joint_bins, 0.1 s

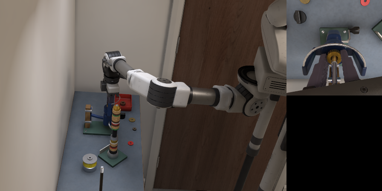R joints -30 101 101 89 79 79 -80, 786 -127 149, 0 1 -100, -39 92 1, 25. Torso joints 652. Camera 544 1287 1189, 6 -82 -56, -98 -14 10

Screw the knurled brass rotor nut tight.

126 126 126 129 130 128 168 0 128
